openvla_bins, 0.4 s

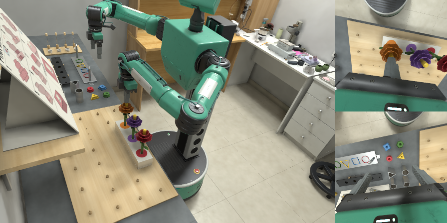R -396 -332 1384, -15 78 61, 48 60 -64, 110. L -192 -54 1164, -15 78 61, 49 60 -64, 0. Base. Camera 922, 15 -77 -62

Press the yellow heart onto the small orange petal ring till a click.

128 128 128 128 128 128 255 128 126 125 128 128 128 0 128 128 128
